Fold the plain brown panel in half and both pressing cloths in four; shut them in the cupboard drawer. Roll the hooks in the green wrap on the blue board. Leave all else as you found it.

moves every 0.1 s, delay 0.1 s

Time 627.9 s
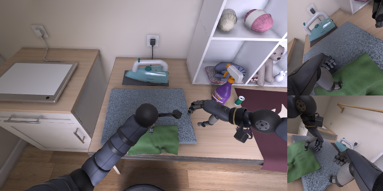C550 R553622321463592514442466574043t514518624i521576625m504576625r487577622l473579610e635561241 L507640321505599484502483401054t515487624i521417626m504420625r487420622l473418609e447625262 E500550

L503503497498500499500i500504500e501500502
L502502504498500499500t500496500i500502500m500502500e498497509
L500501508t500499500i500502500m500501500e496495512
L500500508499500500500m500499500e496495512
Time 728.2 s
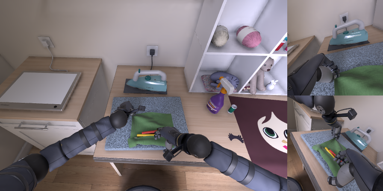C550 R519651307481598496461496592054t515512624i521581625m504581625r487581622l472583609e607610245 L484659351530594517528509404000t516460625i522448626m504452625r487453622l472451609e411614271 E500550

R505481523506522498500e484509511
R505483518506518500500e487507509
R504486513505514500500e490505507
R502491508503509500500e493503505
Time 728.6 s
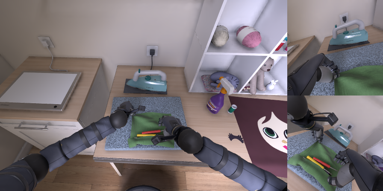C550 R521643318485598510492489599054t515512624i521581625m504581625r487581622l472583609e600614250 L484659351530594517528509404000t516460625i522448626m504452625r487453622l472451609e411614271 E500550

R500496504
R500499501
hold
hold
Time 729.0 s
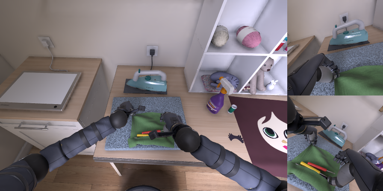C550 R521641320486598513500487599054t515512624i521581625m504581625r487581622l472583609e598615252 L484659351530594517528509404000t516460625i522448626m504452625r487453622l472451609e411614271 E500550

R500501500t500499500m500501500r500501500l500501500
R496506500t500497500i500503500m500503500r500503500l500502500
R492512499499501500500t500496500i500504500m500504500r500504500l500504500
R489514499498501499500t500495500i500505500m500505500r500505500l500505500 L499500501
R489514499498501499500
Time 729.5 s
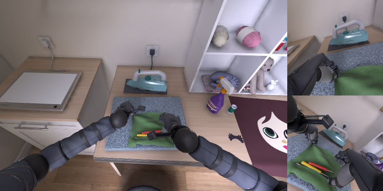C550 R520643320486598513500487599058t515510624i521584625m504584625r487584622l472586609e596616251 L484659351530594517528509404000t516460625i522448626m504452625r487453622l472451609e410614271 E500550

R489514500498501500500t500495500i500505500m500505500r500505500l501501500 L499500501
R490515499497501500500l500502499 L499500501
R489514499t500494500i500506500m500506500r500506500l500505498
R489514499498500499500t500496500i500503500m500503500r500504500 L499500501
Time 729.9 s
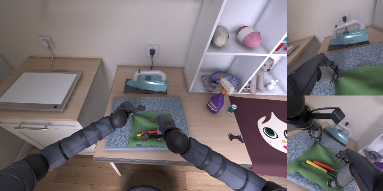C550 R515650320487599509502491600069t515505624i521589625m504589625r487590622l473590609e591619251 L484659351531594517528509404000t516460625i522448626m504452625r487453622l472451609e410614271 E500550

R489515499497501499500t500495500i500504500m500504500r500505500l500505498 L499501502
R489515499497501499500t500496500i500504500m500504500 L499501502
R489515498497501499500t500496500i500504500m500504500r501504500l500503499 L499501502
R490515498497501499500e489504503 L499501502
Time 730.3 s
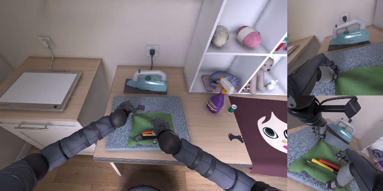C550 R511656319489599506503495600080t515499624i521595626m504595625r487595622l472596606e586622252 L483659352531594517528509404000t516460625i522448626m504452625r487453622l472451609e410614271 E500550

R494512498r500501500e494502503
R497509500 L500500501
R499507500 L500500501
R499507499 L499500501
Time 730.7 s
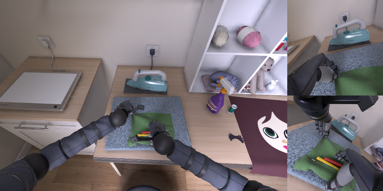C550 R508661319490599503504497600085t515496624i521597625m504597625r487597622l472598606e583623252 L483659353530594517528509404000t516460625i522448626m504452625r487453622l472451609e411614271 E500550

L499500501
hold
hold
R500500500
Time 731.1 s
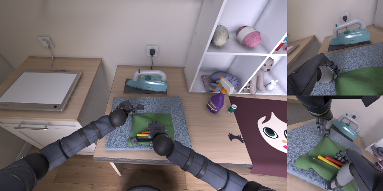C550 R507663318489599503503497600085t515496624i521597625m504597625r487597622l472598606e582623252 L483660353530594517528509404000t516460625i522448626m504452625r487453622l472451609e410614271 E500550

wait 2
R500500499t500503500i500499500m500499500r500498500l500498501
R500500498t500506501i499497500m500498500r500496500l500497502
R500500498t500501500i499500500m501500500
R500500498t500504500i500498500m500498500r500496500l500497501
R500500498501500500500t500501499i500497500m500497500l500498501
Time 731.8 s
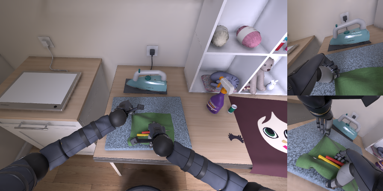C550 R507663318489599503503497600080t515500625i521596625m504596625r487594622l472594607e582623251 L483660353530594517528509404000t516460625i522448626m504452625r487453622l472451609e410614271 E500550

R500500498t500503500i500496500m500495500r500496500l500497501
R500500498t500503500i500496500m500495500
R500500498i500499500m500499500r500496500l500497501
R500500497t500506500i500498500m500499500l500498501
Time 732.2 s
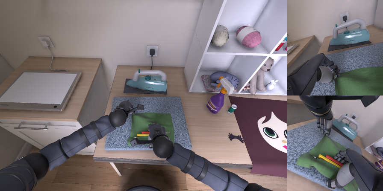C550 R507663317489599504503496600072t515504625i521591625m504590625r487590622l473591608e582623251 L483660353530594517528509404000t516460625i522448626m504452625r487453622l472451609e410614271 E500550

Rt500504500i500495500m500495500r500496500l500496501
R500500498t500504500m500495500
R500500498i500496500m500495500
R500500498t500504500i500499500m500499500
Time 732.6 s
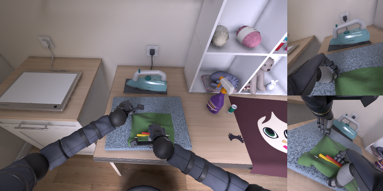C550 R507663316489599504503496600063t515508625i521587625m504586625r487586622l473587609e583623250 L483660353530594517528509404000t516460625i522448626m504452625r487453622l472451609e410614271 E500550

Rt500506500i500498500
Ri500497500m500499500
Rt500497500i500499500m500499500
hold
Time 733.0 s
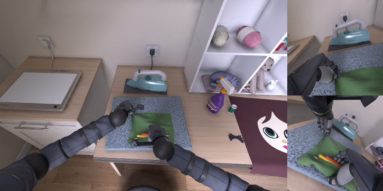C550 R507663316489599504503496600056t515513625i521584625m504585625r487585622l473587609e583623250 L483660353530594517528509404000t516460625i522448626m504452625r487453622l472451609e410614271 E500550

Rt500494500
Rt500498500i500499500m500499500r500499500l500499500
Rt500504500i500498500r500494500l500495500
Rt501506500r500498500l500497500
R499500499t501506500i500498500m500499500l500500499
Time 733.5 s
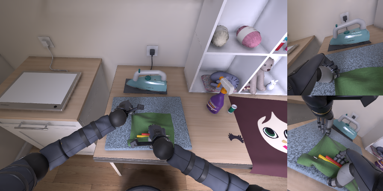C550 R507663316489599504503496600060t515509625i521584625m504584625r487583622l473585610e583623250 L483660353530594517528509404000t516460625i522448626m504452625r487453622l472451609e410614271 E500550

R499500498501500500500t500505500i500498500m500498500r500500499l500501500
Rt500504500i500497500m500497500r500495500l500496500
R501500499i500497500r500494500l500495500
Rt500498500m500498500r500498500l500498500
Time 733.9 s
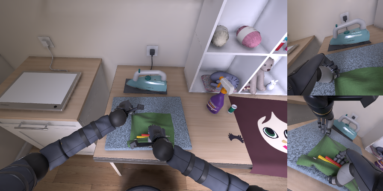C550 R507663315489599505503496600051t515515625i521582625m504582625r487581621l473583609e583623249 L483660353530594517528509404000t516460625i522448626m504452625r487453622l472451609e410614271 E500550

R500500499r500502500l500502500
Rm500499500
Rt499498500
R500500500
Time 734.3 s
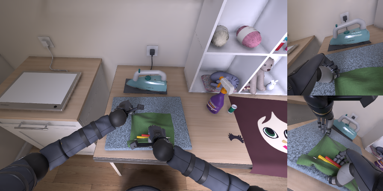C550 R507663315489599505503496600051t515514625i521580626m504580625r487580622l473582609e583623249 L483660353530594517528509404000t516460625i522448626m504452625r487453622l472451609e410614271 E500550

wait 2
R500498501496500500500t500497499i500501500m500502500r500502500l500502500 L500500501496502499500e497494506
R499497502492500500500t500495499i500503500m500503500r500504500l500504500 L500499501493503498500
R498496503491500500500t500496500i500503500m500503500 L499499502491503498500
R498497502491500500500t500500501i500501500m500501500r500501500l500501500 L499500502491503498500
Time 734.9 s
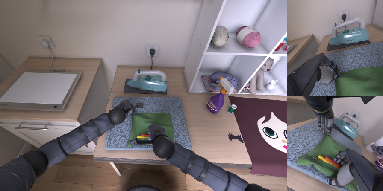C550 R507663315489599499504501600055t515511624i521581626m504582625r487582622l473584609e582623251 L483660353532594512525504403000t516460625i522448626m504452625r487453622l472451609e410612273 E500550

R497497503491500500500r500499500 L499499502492504498500
R496498503491500500500r500498500l500498500 L499499501493504498500
R495498504492500500500t501505500i500498500m500499500 L499500501494503498500
R494498504492500500500t500502500i500497500m500497500r500498500l500498500 L500500502494503498500
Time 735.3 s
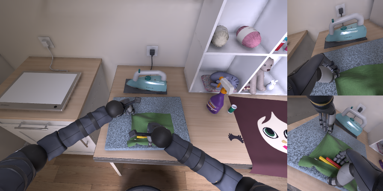C550 R506662316489598486504515599056t515511625i521582626m504583625r487583622l473585609e578623256 L483659353535594499520491402000t516460625i522448626m504452625r487453622l472451609e409609277 E500550

R494498504492500500500t500502500i500498500m500499500r500498500 L500499502494503498500
R494498503492500500500t500504500i500497500m500497500r500496500l499496500 L500499501494503498500
R495499503t500500499i500499500m500499500 L500500500495502498500
R495500502t500505499i500497500m500498500r500495500l500495500 L499500501497501499500
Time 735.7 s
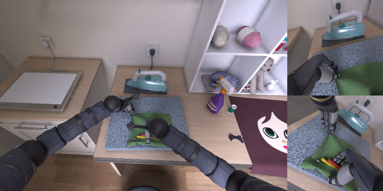C550 R503661317489596473504527596049t515515625i521579626m504580625r487579622l473581609e573623261 L483659353538592488515481403000t516459625i522448626m504452625r487453622l472451609e409607280 E500550

R496501502t500503500i500497500m500497500r500497500l500498500 L500500500498501500500
R496501502501500500500i500498500m500499500r500496500l500497500 L500499500498501500500
R498502501504500500500t500505500i500497500m500498500r500498500
R499502500506500500500t500503500i500496500m500495500r500497500l500497500
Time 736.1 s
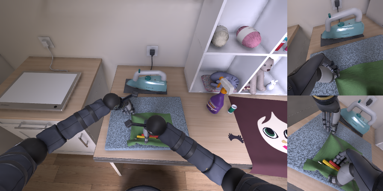C550 R501661318489596474504527596044t515518624i521576626m504578625r487575622l472578609e572623262 L483659353538591485514478403000t516459625i522448626m504452625r487453622l472451609e409606281 E500550

R500501499507500500500e507501495 L500500500
R500501498507500500500t500502500m500499500r500496500l500496500
R500501499t500506499i500496499m500500499r500496500l500496500
R500501501500500500500l500496500
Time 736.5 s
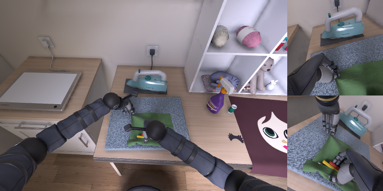C550 R501661318489598483503518598037t515521624i521573626m504574625r487572622l472574609e574623260 L483659354538591484514478404000t516459625i522448626m504452625r487453622l472451609e409606281 E500550

R500501503498500500500m500499500r500498500
R500501503497500500500
R500501502
R500501502498500500500r500499500
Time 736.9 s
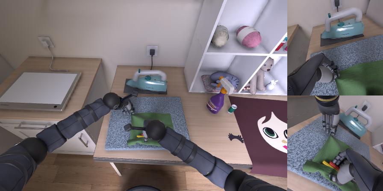C550 R501661319489598481503519598033t515524624i521571625m504574625r487569622l472570609e573623260 L483659354538591484514478404000t516459625i522448626m504452625r487453622l472451609e409606281 E500550

R500501502498500500500t500504500i500498500m500499500l500499500
R500501502498500500500t500503500r500499500
Rt500503500i500498500m500499500r500499500l500499500
Ri500497500m500498500r500498500l500498500
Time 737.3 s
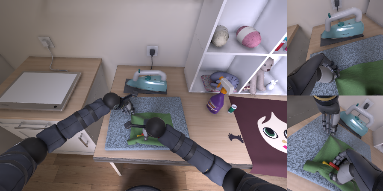C550 R501661320489597478503522597029t515527624i521570625m504573625r487568622l472570609e572623262 L483659354538591484514478404000t516459625i522448626m504452625r487453622l472451609e409606281 E500550

Rt500503500
Ri500497500
Rt500504499i500496499m500499499l500499500
Rt500505499m500498500l500498500
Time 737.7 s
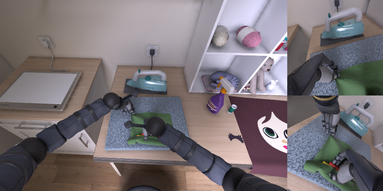C550 R501661320489597478503522597028t515527624i521569625m504571625r487567622l473568609e572623262 L483659354538591484514478404000t516459625i522448626m504452625r487453622l472451609e409606281 E500550

hold
hold
Ri500497500r500499500
hold
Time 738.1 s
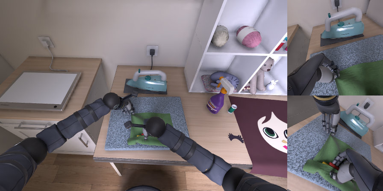C550 R501662320489597478503522597023t515530624i521568625m504569625r487567622l473566609e572623262 L483659353538591484514478404000t516459625i522448626m504452625r487453622l472451609e409606281 E500550

Rt500505499i500495500m500499500r500498499l500499500
R501500500499500500500t500507499i500494499m500498500
R501500500498500500500t500505499i500495499l500499500
R501500500t500506499i500494499m500498500l500498500
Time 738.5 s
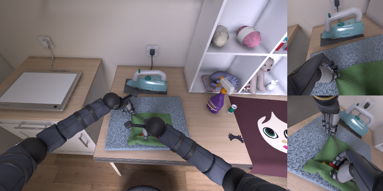C550 R501662320489597478503523597020t515532623i521567625m504568625r487566621l473565609e572623262 L483659354538591484514478404000t516459625i522448626m504452625r487453622l472451609e409606281 E500550

R501500500499500500500t500504499i500495499
R501500499498500500500t500505499i500495499m500498500l500498500
hold
R500500500498500500500t500504499i500495499m500498499l500499500
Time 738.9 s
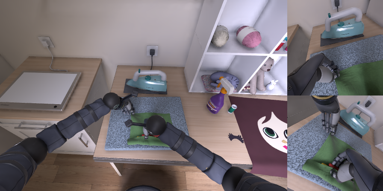C550 R501661319489596475503526597014t515536623i521564625m504566625r487565621l473563609e572622262 L483659354538591484514478404000t516459625i522448626m504452625r487453622l472451609e409606281 E500550

Rt500493501i500500501m500498500r500499501l500503500
Rt500492502
Rt499492502
Rt500497501
